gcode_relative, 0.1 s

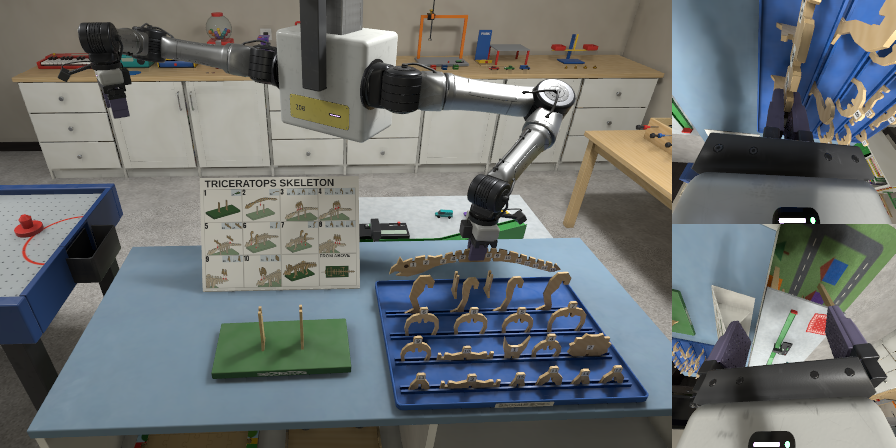R 462 -388 420, 0 0 -100, -40 -91 0, 94. L 157 532 137, 0 0 -100, 80 60 0, 6. Base. Camera 1126 765 813, -70 -47 -53, -56 83 0

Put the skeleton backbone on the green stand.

T2 G91 G1 X15.3 Y-10.6 Z10.8 A0.0 B0.0 C0.0 S0.0
